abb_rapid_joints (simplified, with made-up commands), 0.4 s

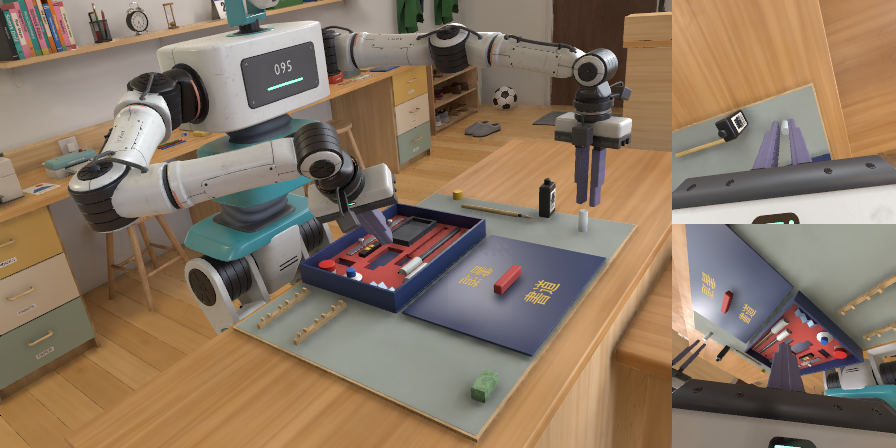R joints 71 50 -71 98 -70 74 99, 452 -113 134, -11 60 -79, -86 -46 -24, 0. L joints 90 15 -118 21 116 -81 84, 652 301 73, 0 0 -100, 98 -18 0, 16. Torso joints 355. Base. Camera 1000 -792 554, -64 66 -41, 75 65 -14
T_ROB_R: MoveAbsJ [70.7,50.0,-71.3,97.6,-70.2,73.8,99.2], v10, fine, tool0;
T_ROB_R: g_MoveTo 0.0;
T_ROB_L: MoveAbsJ [90.3,15.1,-117.5,21.4,116.1,-80.6,83.7], v10, fine, tool0;
T_ROB_L: g_MoveTo 16.0;
Set_torso [355.4];
Set_base [0.0,0.0,0.0];

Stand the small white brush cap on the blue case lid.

T_ROB_L: MoveAbsJ [90.6,15.5,-117.4,24.3,115.5,-79.7,85.5], v30, fine, tool0;
T_ROB_L: g_MoveTo 33.0;
Set_base [0.0,-0.1,0.0];
